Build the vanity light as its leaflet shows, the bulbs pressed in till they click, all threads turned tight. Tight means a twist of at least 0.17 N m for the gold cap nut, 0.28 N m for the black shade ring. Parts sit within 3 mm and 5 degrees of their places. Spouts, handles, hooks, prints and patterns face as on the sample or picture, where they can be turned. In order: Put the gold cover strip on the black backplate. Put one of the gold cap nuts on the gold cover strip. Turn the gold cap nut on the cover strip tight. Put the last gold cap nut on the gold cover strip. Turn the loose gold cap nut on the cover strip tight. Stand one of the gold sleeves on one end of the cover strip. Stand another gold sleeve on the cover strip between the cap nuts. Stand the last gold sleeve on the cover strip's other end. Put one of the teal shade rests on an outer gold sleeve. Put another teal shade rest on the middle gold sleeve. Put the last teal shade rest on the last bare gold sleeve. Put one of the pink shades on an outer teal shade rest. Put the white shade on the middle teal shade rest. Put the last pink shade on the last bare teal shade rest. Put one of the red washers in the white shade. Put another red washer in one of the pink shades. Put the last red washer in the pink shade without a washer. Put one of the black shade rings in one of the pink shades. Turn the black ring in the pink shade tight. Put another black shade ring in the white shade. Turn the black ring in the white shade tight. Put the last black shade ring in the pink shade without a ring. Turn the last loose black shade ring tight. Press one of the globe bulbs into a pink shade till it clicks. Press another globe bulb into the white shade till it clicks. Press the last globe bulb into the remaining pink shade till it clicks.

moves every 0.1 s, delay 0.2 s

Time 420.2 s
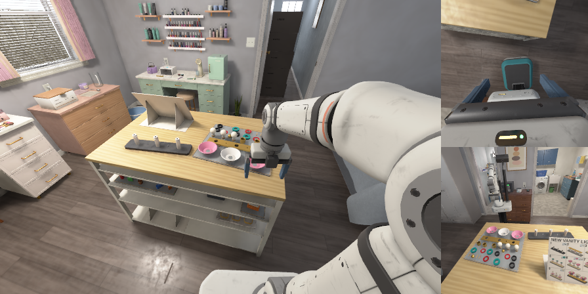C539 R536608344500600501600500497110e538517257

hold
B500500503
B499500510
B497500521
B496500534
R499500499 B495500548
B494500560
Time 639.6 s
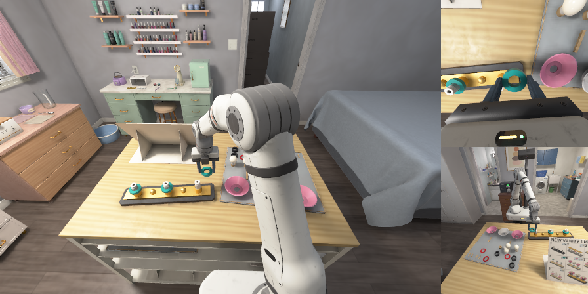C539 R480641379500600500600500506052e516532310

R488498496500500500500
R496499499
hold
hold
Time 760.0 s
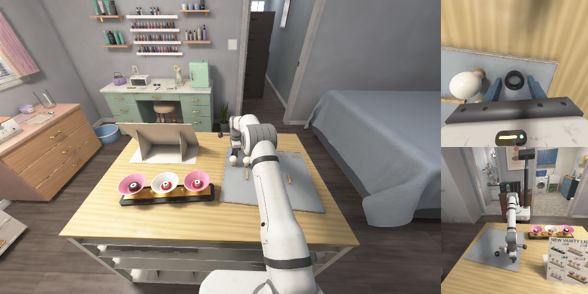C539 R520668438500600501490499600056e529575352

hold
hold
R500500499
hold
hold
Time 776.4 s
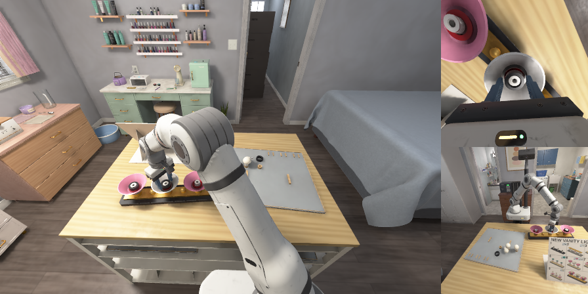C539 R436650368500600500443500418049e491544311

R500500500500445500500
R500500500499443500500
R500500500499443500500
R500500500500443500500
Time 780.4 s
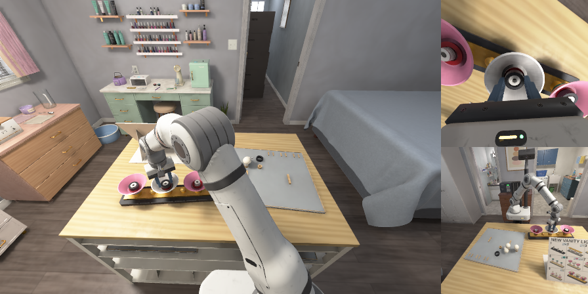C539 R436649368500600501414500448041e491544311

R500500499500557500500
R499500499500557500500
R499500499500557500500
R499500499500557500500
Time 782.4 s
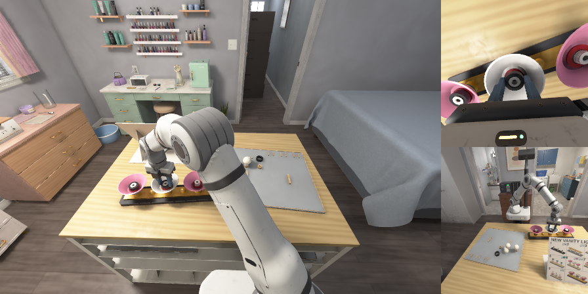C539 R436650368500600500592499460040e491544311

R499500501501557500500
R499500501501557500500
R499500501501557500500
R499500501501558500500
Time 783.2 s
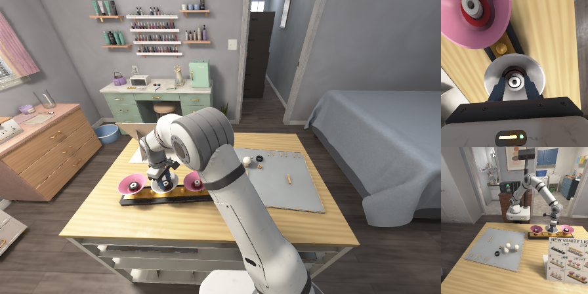C539 R436650368500600499452499412040e491544311

R499500501501502500500
hold
hold
R499500501501499500510
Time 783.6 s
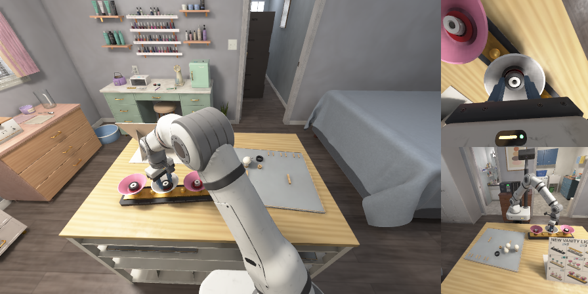C539 R436650368500600499442499418040e491544311

R499500501501499500509
hold
hold
R500499500501496500500
R500499500501477500500
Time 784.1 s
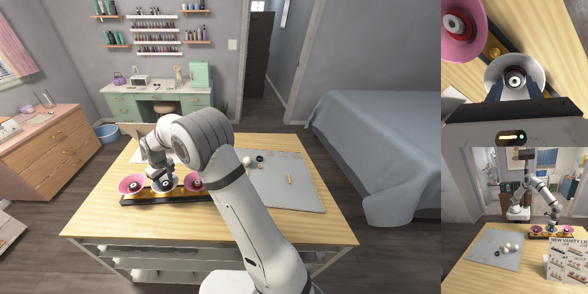C539 R436650368500600500443500418049e491544311

R500499500500456500500
R500500500500445500500
R500500500500443500500
R500500500500443500500
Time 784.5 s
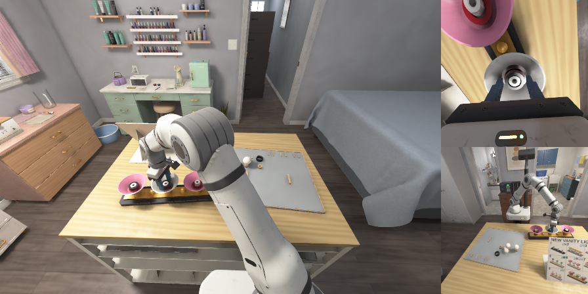C539 R436650368500600500492500400049e491544311

R500500500499443500500
R500500500499442500500
R500500500500442500500
R500499500500443500500
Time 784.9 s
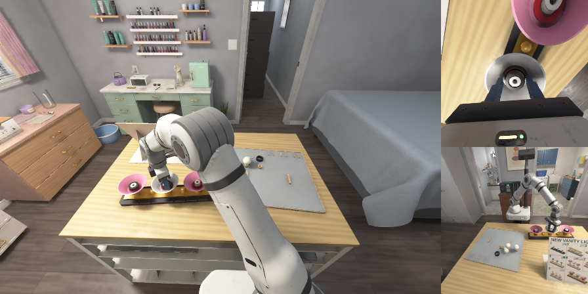C539 R436650368500600500561500421049e491544311

R500499500500443500500
R500500500500443500500
R500500500500443499500
R500500500499443499500
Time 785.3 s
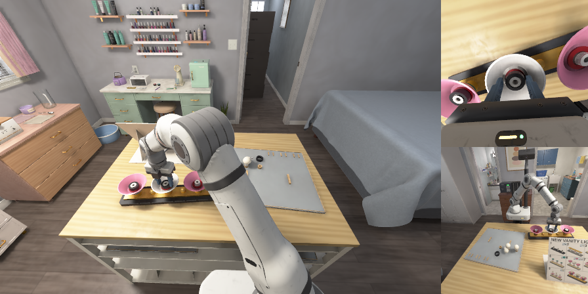C539 R436650368500600501600500503049e491544311

R500500500499443500500
R501500500500443500500
R501499499500443500500
R500499499500443500500
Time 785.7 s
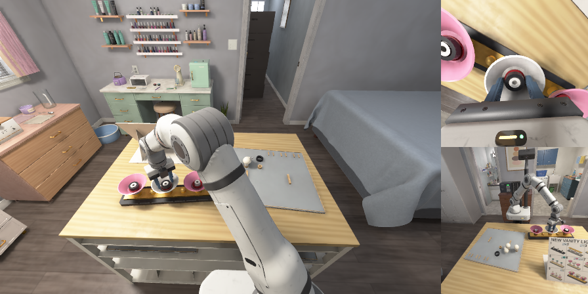C539 R436650368500600500565500576049e491544311

R500500500500443500500
R500500500500442500500
R500500500499442500500
R500500500499443499500
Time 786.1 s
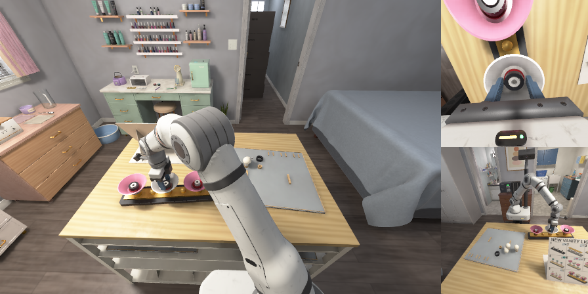C539 R436650368500600501498499600049e491544311

R500500500500443500500
R499500500500443500500
R500499500500443500500
R500500500500443500500
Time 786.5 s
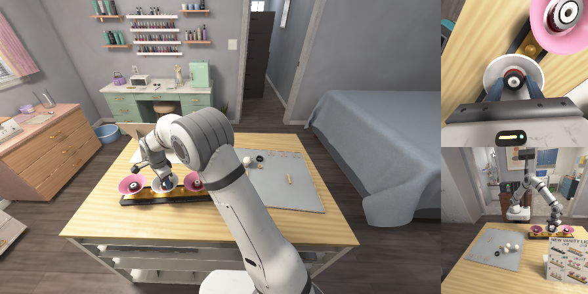C539 R436650368500600500424500565049e491544311

R500500500500443500500
R500500500500443500500
R500500500499447500500
R500499500499466500500
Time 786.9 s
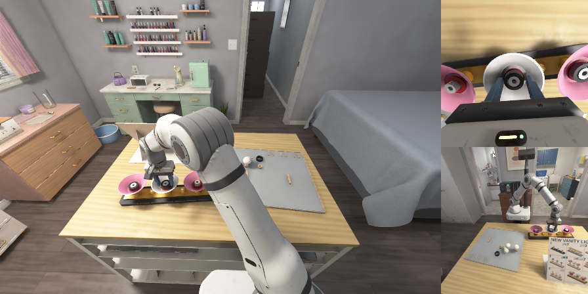C539 R436650368500600501401500487049e491544311

R500499500500487500500
hold
R500500500500500500487
hold
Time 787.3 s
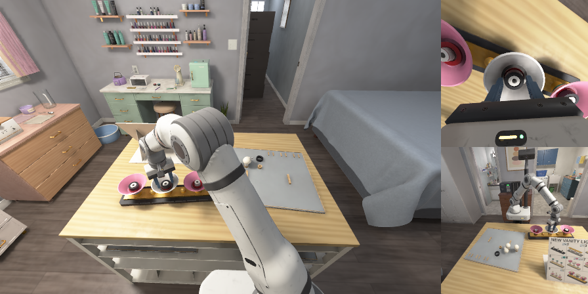C539 R436650368500600500414500449049e491544311

hold
R500500499
hold
R500500499500500500494
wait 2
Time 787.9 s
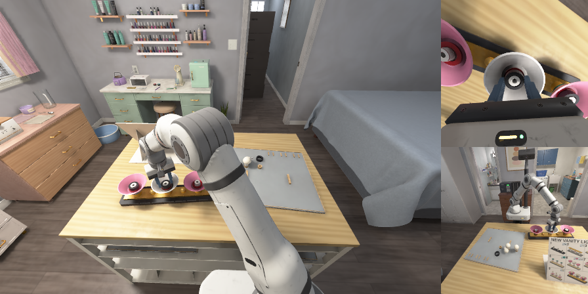C539 R436650368500600500414500449041e491544311

R500500499500523500500
R500500499500546500500
R500500499501557500500
R500500499501558500500
R499500499500558500500
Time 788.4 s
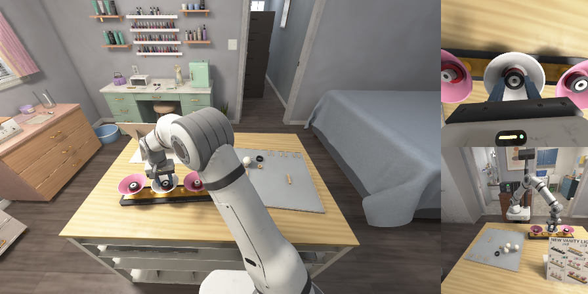C539 R436650368500600500401500488041e491544311

R499500499500558500500
R498500499500558500500
R498500499501558500500
R498500500501557501500
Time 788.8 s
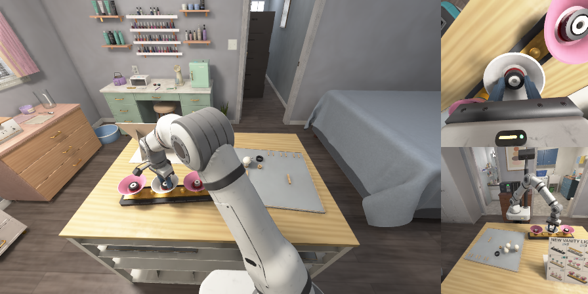C539 R436650368500600500425500566041e491544311

R497500500501557501500
R497500500500558501500
R497500501501558501500
R498500501501558501500
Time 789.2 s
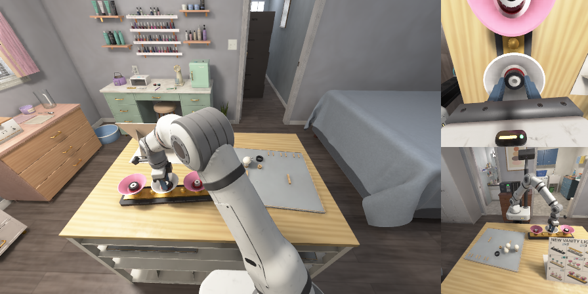C539 R436650368501600500498500600041e491544311

R498500501501558501500
R499500501501558501500
R499500501501557500500
R499500501501557500500
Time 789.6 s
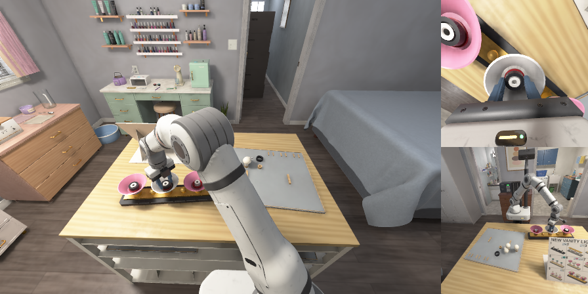C539 R436651368500600500580500560040e491544311

R499500501501557500500
R499500501501557500500
R499500501501557500500
R499500501501557500500
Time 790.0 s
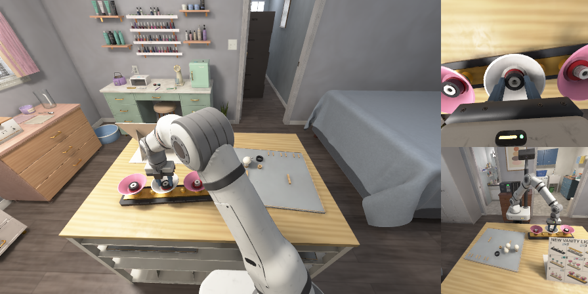C539 R436651368500600500598500481040e491544311

R499500501501557500500
R499500501501557500500
R499500501501557500500
R499500501501558500500
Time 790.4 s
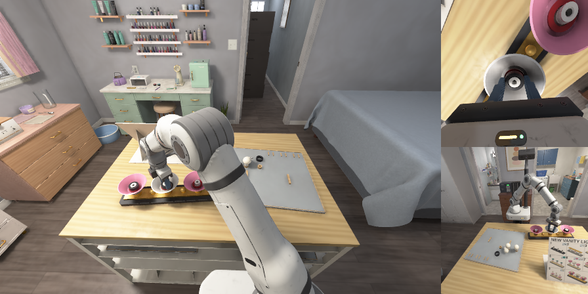C539 R436651368500600500553500415040e491544311

R499500501500556500500
R499500501500538500500
R500500501501518500490
R500500501501511500490
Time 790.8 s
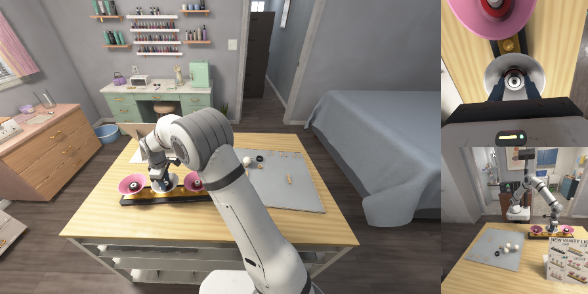C539 R436651368500600500485500401041e491544311

R500500501500511500490
R500500501500508500500
hold
hold
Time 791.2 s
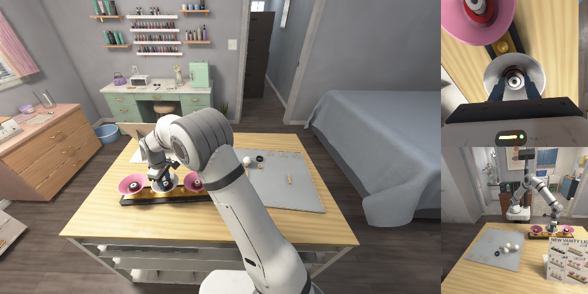C539 R435651368500600500474500403041e491544311

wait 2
R501500501500502500510
R501500501500502500508
R500500500
hold
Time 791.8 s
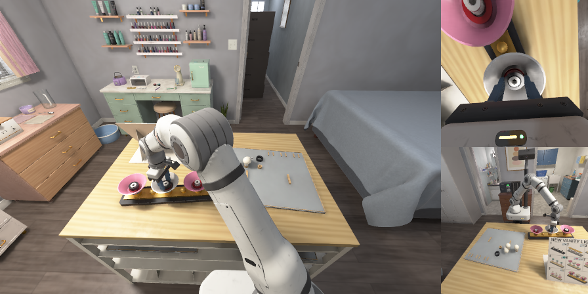C539 R436651368500600500472500404049e491544311

R500493499
R500482500
R505476502500498500500
R513477506500494500500
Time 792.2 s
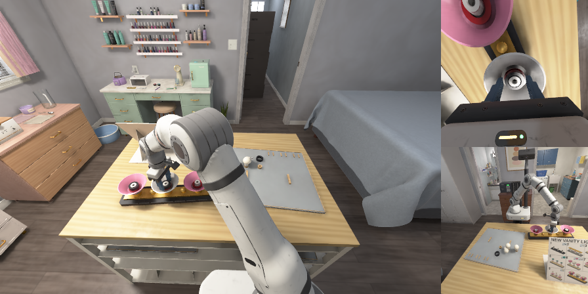C539 R436650368500600500471500404049e491544311

R522484511500486500507
R529491514500476500500
R533497516500472500500
R535499518500472500500
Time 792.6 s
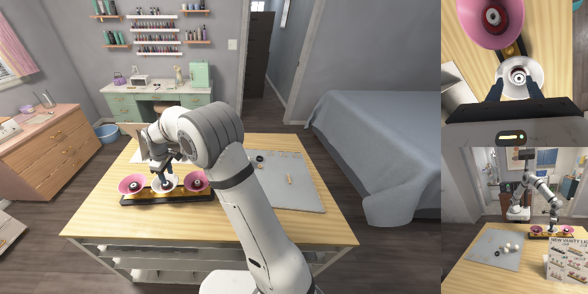C539 R442641371500600500485500401052e498539310

R539500519500472500500
R545499522500469500500
R549499524499467500500
R550500525499466500500
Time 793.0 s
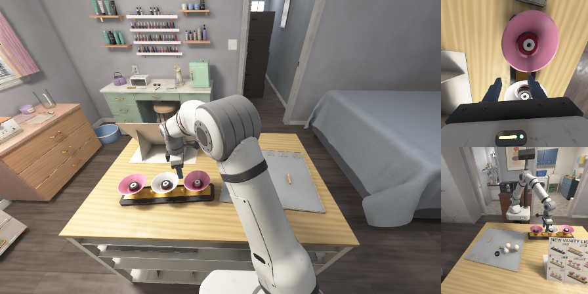C539 R458640379500600501527501404056e506537312

R549500524500466499500
R550500524501466499500
R550499524500466500500
R550500525500466500500
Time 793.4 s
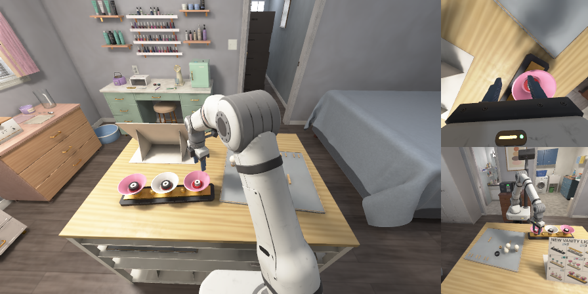C539 R479640390500600500570500428056e515537316

R549500525500467500500
R549500524500467499500
R550500524500466499500
R550500524500466500500
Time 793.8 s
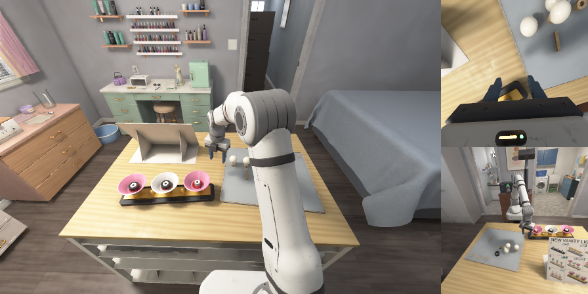C539 R500640401499600500595501470056e523539322

R550499525500466500500
R549500525500466500500
R549501525500466500500
R550500525500466500500
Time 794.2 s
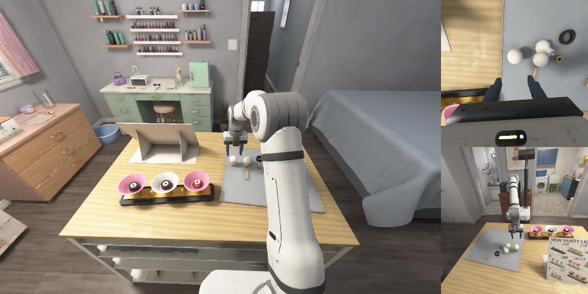C539 R521640411500600500598500519056e533543329

R550501524500465499500
R549504524501464499500
R545513523501462500500
R539526519500458500500
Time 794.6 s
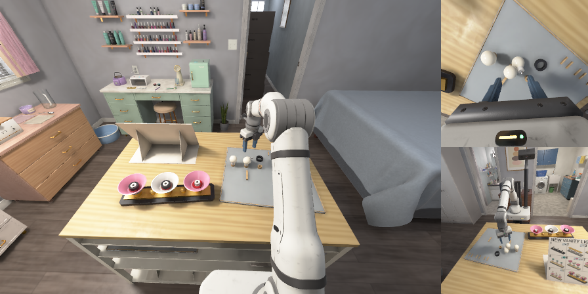C539 R540640421500600500581500559056e540549334

R528535514500459500500
R515537508500466500500
R506529503501477500500
R501518500501487500500
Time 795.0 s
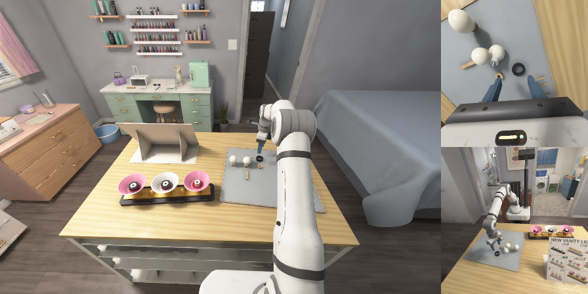C539 R557652429500600500529500596056e548562344

R500508499
R500502499500498499500
R500500500
R499499500500500500500
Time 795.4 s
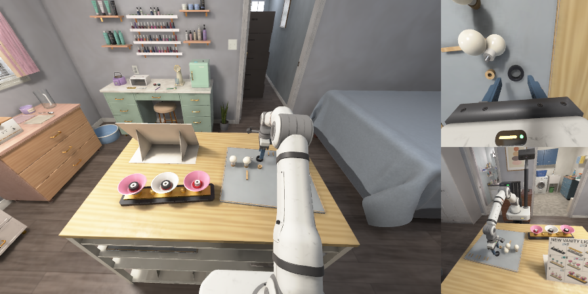C539 R558659430500600500513500599056e549564345

hold
hold
hold
R500508502
R500517503
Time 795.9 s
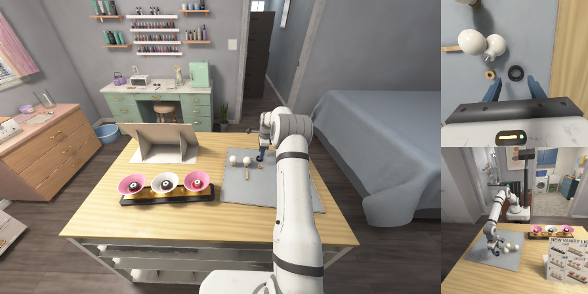C539 R558659430500600500512500599056e549564345

R500521503
R500518501
R500512500
R500508499
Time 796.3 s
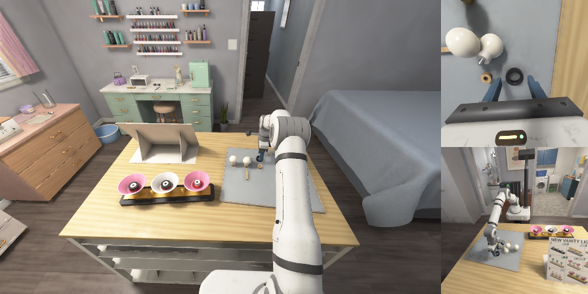C539 R558665431500600500512500599056e549567347

hold
hold
R500499500
R500500500500500500481
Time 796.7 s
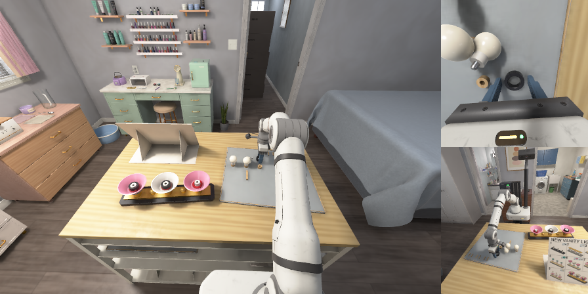C539 R558668431500600500512500599056e549569348

hold
hold
R500499500
hold
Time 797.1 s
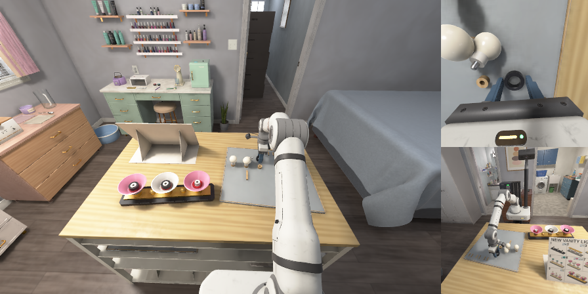C539 R558668431500600500512500599043e549569348

hold
R500500500500500500494
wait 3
R500487499
R499474499500498500500
R494463495500492500500
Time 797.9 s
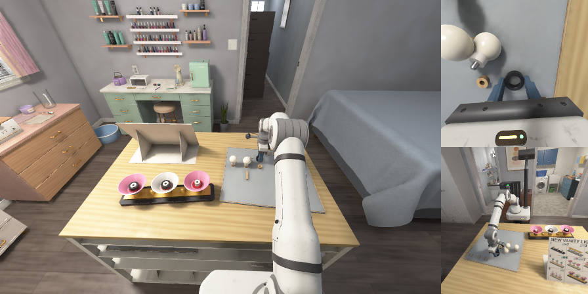C539 R558668431500600500512500599041e549569348

R487460490500484500500
R478458484500476500500
R471460477500471500500
R464469472500469500500
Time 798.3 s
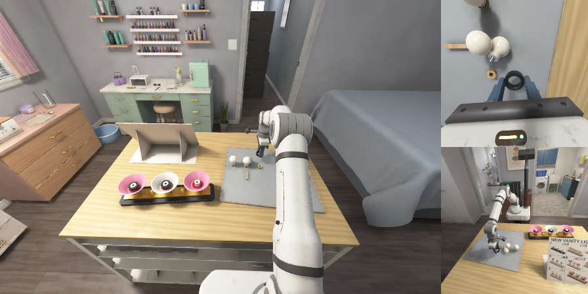C539 R554653428500600500496500600041e546557341

R459478469499469500500
R456489467499471500500
R455496466499472500500
R455499465499472501500
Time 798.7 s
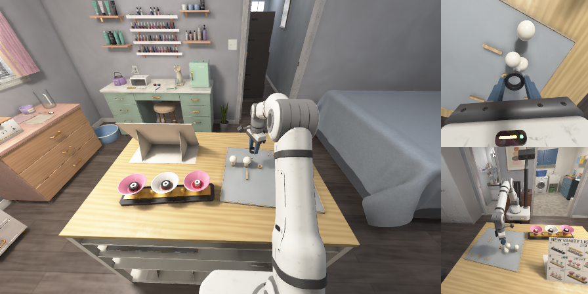C539 R538641416501600500452500588041e538544329

R455499465500472501500
R455499465500473500500
R455499465499473500500
R455500466499473500500
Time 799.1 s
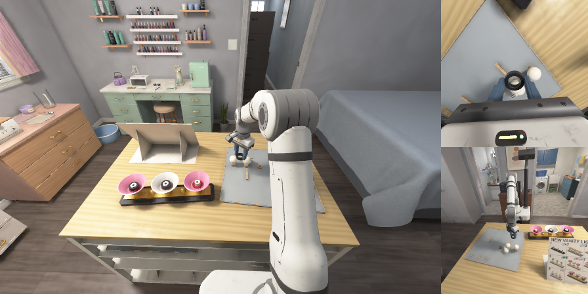C539 R522641403500600501424500565041e532538322

R455500466500472501500
R455500466500472501500
R455500465499473500500
R455500465499473500500
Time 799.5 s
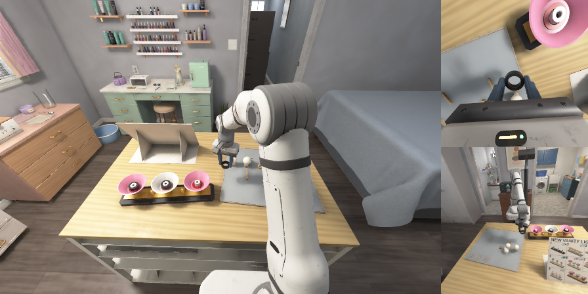C539 R502641388501600501405500530041e524532312

R455499466499473501500
R461499470500476501500
R468500476500481501500
R479500484500487500500
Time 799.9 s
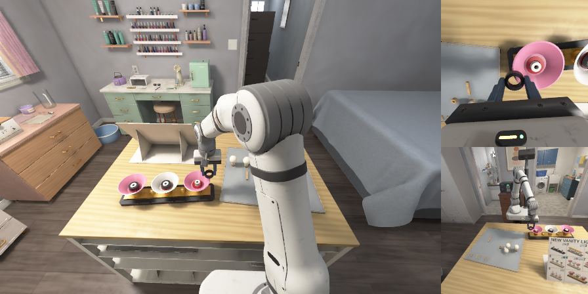C539 R481641372500600500401500485041e516529303

R489500491499493500500
R496500497
hold
hold
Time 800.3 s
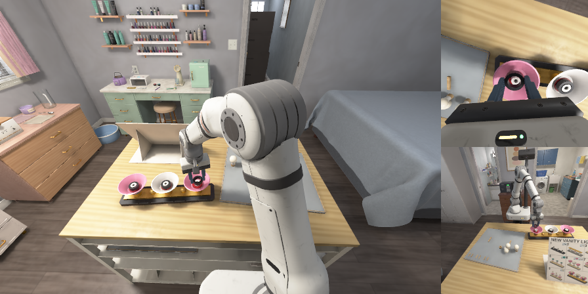C539 R474641366500600500405501469041e514529301

R497504509
R495509516
R496516515
R498519508
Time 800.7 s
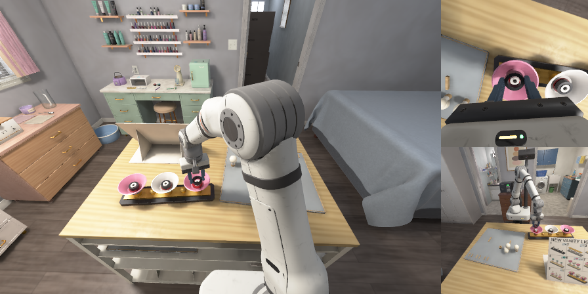C539 R472642368500600500405500469041e512531305

R500515502
R500510500501503500500
R500505500501523500500
R500503500501544500500
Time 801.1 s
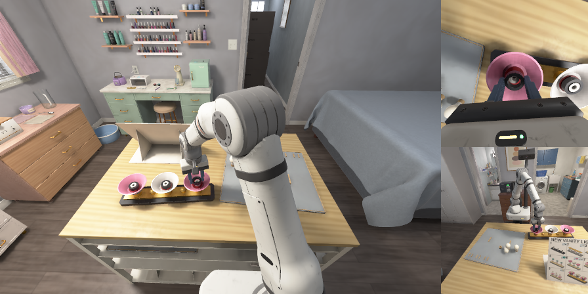C539 R472649371501600500405500470041e510533308

R500503500500555500500
R499503500500557500500
R499503500500558500500
R499503500500558500500
